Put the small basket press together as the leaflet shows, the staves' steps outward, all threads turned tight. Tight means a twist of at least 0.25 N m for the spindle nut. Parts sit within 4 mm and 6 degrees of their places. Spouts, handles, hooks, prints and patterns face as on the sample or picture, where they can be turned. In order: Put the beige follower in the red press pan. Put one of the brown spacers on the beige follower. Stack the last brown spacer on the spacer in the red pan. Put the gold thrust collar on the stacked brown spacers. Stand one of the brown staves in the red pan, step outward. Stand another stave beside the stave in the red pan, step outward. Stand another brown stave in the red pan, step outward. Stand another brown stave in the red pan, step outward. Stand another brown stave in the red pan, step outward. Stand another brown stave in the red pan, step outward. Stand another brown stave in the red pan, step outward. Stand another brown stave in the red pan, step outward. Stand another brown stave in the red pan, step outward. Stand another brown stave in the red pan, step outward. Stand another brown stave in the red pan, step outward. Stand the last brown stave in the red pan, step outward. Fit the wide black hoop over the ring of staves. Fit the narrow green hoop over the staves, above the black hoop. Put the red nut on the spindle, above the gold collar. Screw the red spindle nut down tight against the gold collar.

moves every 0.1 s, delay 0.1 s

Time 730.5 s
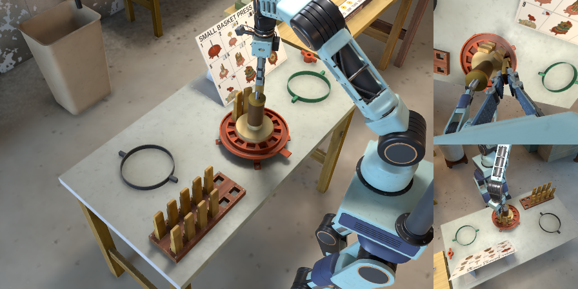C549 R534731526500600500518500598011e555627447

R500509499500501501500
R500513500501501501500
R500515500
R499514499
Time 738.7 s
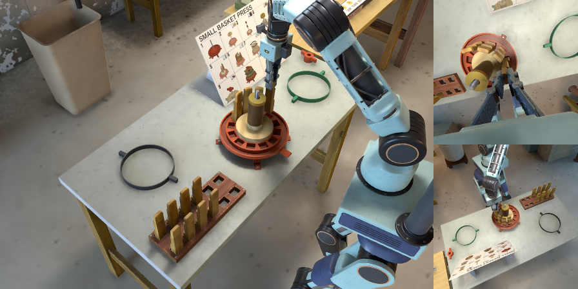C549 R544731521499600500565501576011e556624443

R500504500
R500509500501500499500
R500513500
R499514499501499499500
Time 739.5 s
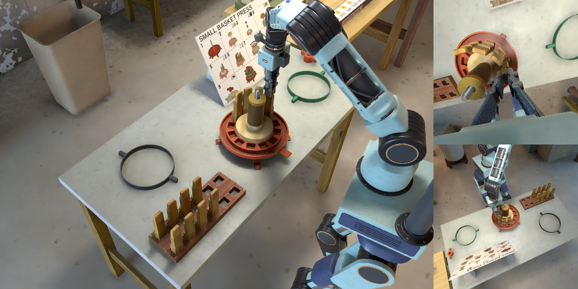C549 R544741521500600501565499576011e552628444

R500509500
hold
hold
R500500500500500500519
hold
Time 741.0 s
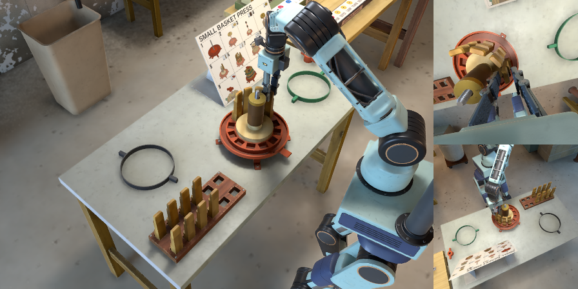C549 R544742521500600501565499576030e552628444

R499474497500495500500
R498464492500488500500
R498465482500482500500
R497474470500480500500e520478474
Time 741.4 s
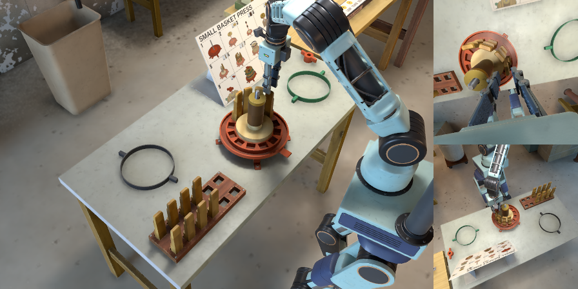C549 R543729519500600502555499583030e559620438

R494488457499479499500
R490501447499480499500
R485509443500481500500
R480512442500481500500e516489472
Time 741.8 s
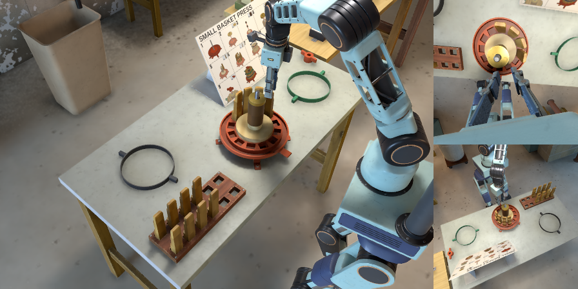C549 R540725499500600502528499596030e569611425

R475512443499479499500
R471512446499476499500
R469512447499475500500
R468512448499477500500e499501483
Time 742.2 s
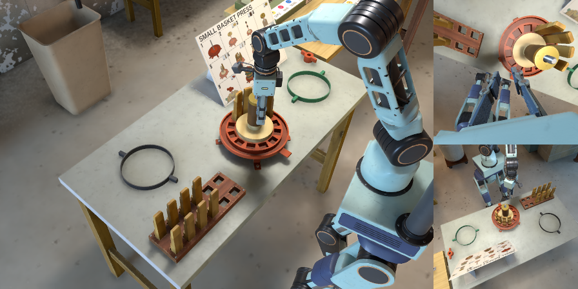C549 R529731474500600502494498600030e573609416

R467511449499478500500e494504483
R465512449499478501500e492506483
R466512449499478501500
R466513449499477500500
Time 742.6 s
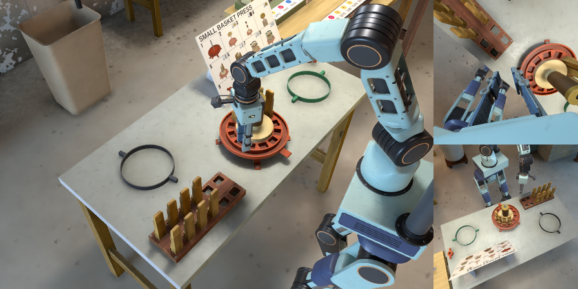C549 R515736451499600501461499592030e570612408

R466514450499475500500
R467516451499474501500
R472518458499478501500e484514486
R479519469499486501500
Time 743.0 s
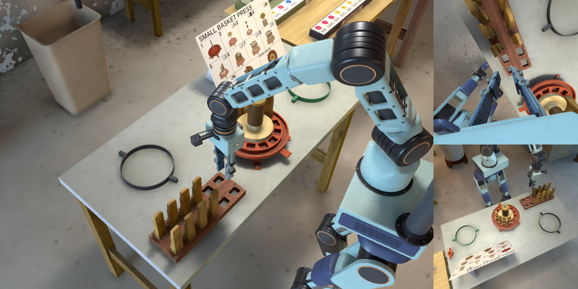C549 R501742429500600501430499572030e563618402

R487521481499494500500
R495522493500498500500
R499520500
R500515501
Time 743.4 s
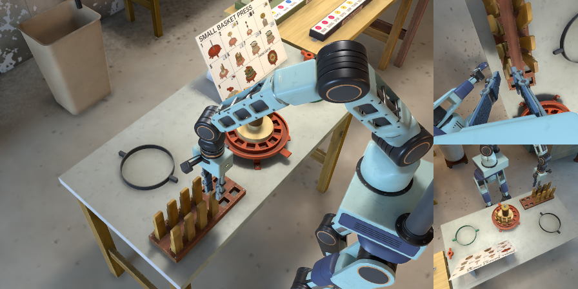C549 R496752422500600501424500565030e557623399

R500509501499500501500
hold
hold
hold
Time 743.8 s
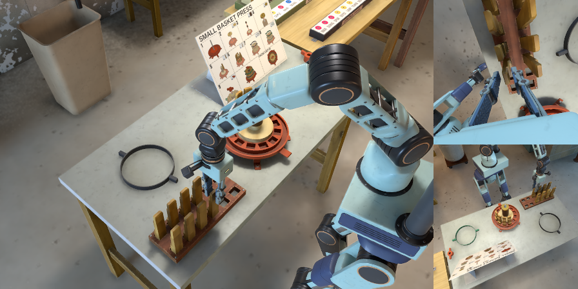C549 R496755422499600500424500565030e556624400

R500500500
R500500500500500500470
hold
hold
hold
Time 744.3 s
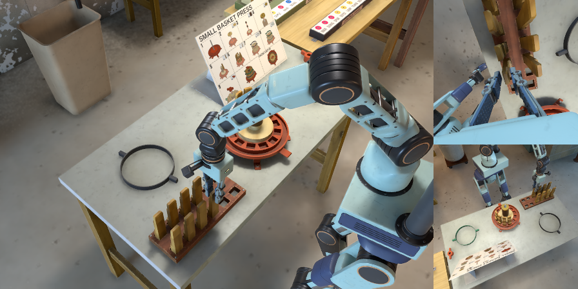C549 R496755422499600500424500565013e556624400

hold
hold
R500497500
R500492500
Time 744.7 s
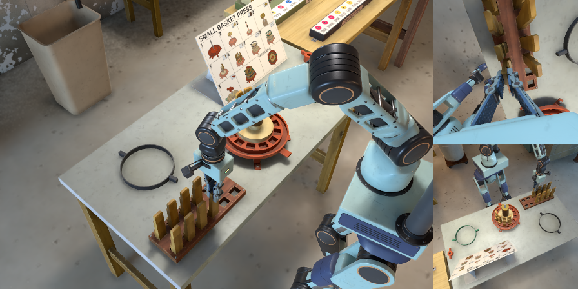C549 R496754422499600500424500565011e556623400

R501485500
R501478500
R504476505500503500500
R510477513500507500500e515488501
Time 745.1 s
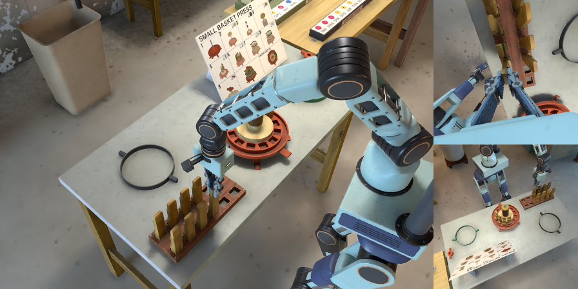C549 R497746423499600500425499566011e561619401

R518480523500514500500
R525483530500523499500
R530487536500530499500
R533489541501534499500
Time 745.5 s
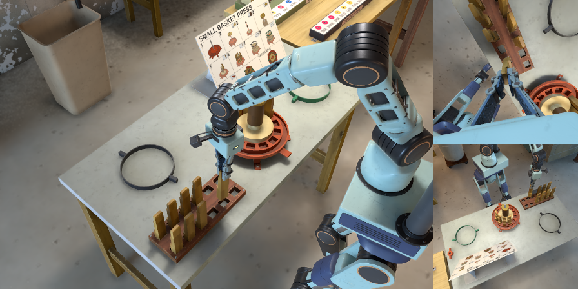C549 R507739436499600500450500586011e568613404

R535490544501535500500e514491509
R538490547500535500500e512492510
R539491548500534499500
R539491549500534499500
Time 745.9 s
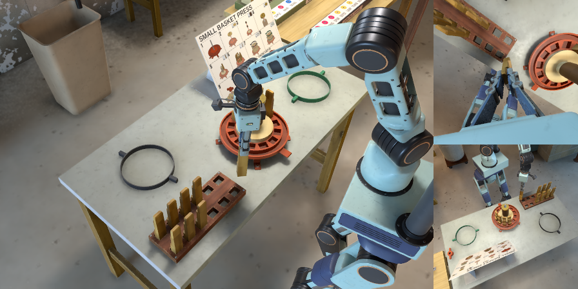C549 R523734456499600500500500600011e574609410

R537492548501534499500
R535492548501535499500e497501510
R533492548501534499500e490504510
R530492549501531500500e486506514
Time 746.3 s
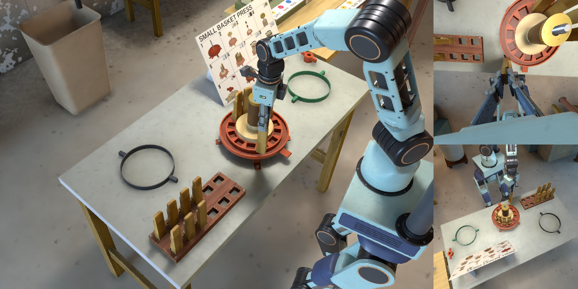C549 R538731478499600500550500587011e573609415

R526492551500528500500e482509519
R523492556500527500500e477514525
R518495556501528499500
R512499549501529499500
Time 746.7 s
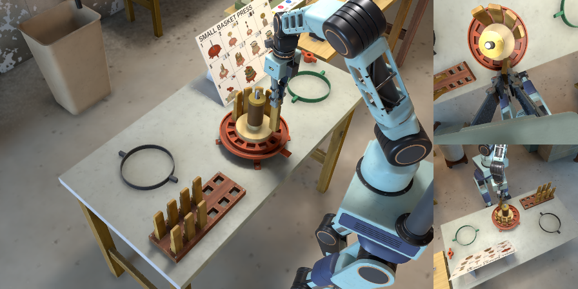C549 R548728501499600500581501558011e563615426

R507504538501526500500
R504509523501517500500
R502509510501509500500
hold
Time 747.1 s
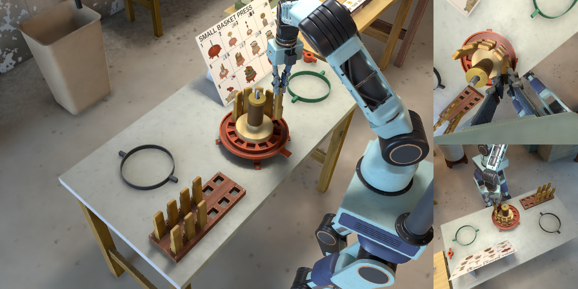C549 R550730513500600500594500533011e556622434

R500501500
hold
hold
R500505499
R500511499500500501500
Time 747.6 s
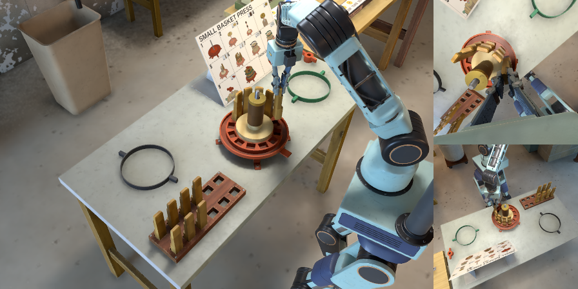C549 R550731513499600501594500533011e556622434

R499515500
R499516501
R499515500
R500513500500499501500e494506504
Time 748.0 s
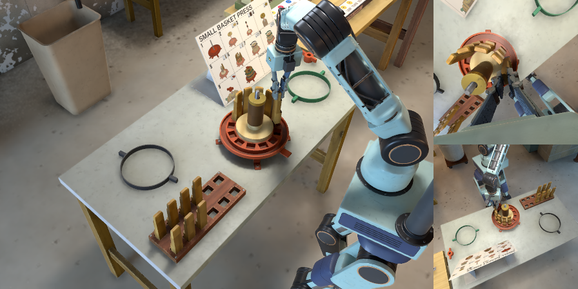C549 R549738513499600500594501533011e554624437

R501514500e494507505
R500514500500500500500
R500509500
R500503500
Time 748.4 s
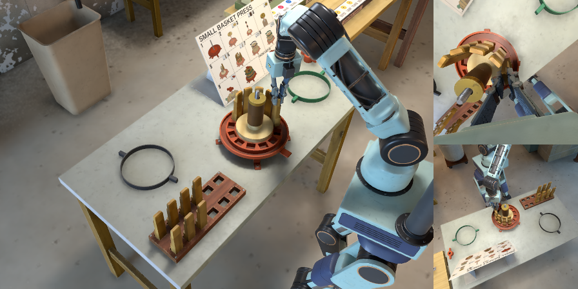C549 R549743513498600500594502533011e552627439

R500500500
hold
R500500500500500500519
hold
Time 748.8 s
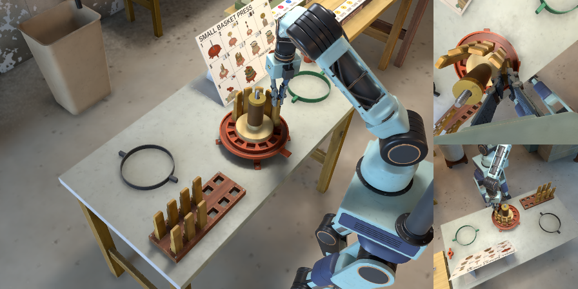C549 R550744513498600500594502534012e552627439

hold
hold
R500499500
R500496500
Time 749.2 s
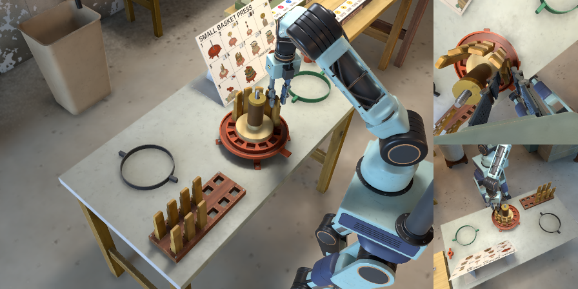C549 R550744513498600500594502533030e552626439

R500491500
R500485500
R499480498500499500500
R499478490500494500500
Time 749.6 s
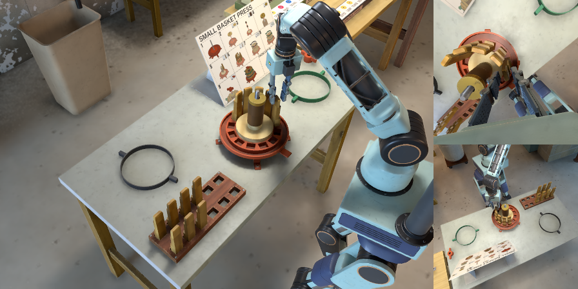C549 R549737513498600500594502534030e554624436

R499481480500487500500
R498487465500477500500
R496495452500470499500e527477470
R490501446500469499500e526481469
